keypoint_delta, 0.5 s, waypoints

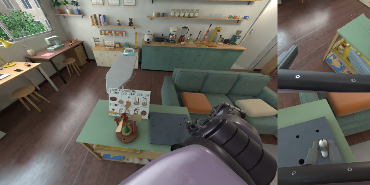R 485 812 446, 26 60 76, 95 0 -32, 19. L -414 526 -154, -45 56 70, 78 -13 61, 110. Base. Head -34 43. Camera 873, 1 69 73, 100 -1 0

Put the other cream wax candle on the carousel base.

R500492500519499494482499506 L499500500501499501501500502 B500500500 E501500
